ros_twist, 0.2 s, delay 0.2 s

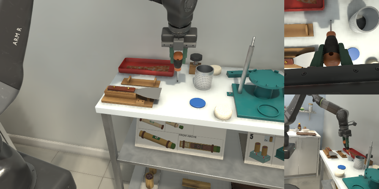R 626 -278 146, 27 6 -96, 22 -98 0, 30. Base. Camera -61 -446 492, 74 34 -58, 39 -92 -5

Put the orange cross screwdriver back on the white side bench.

twist: {linear: {x: -0.105, y: -0.027, z: -0.136}, angular: {x: -0.05, y: 0.27, z: 0.01}}
gripper: {position: 0.021}
cmd_vel: {linear: {x: 0.000, y: 0.000}, angular: {z: 0.00}}
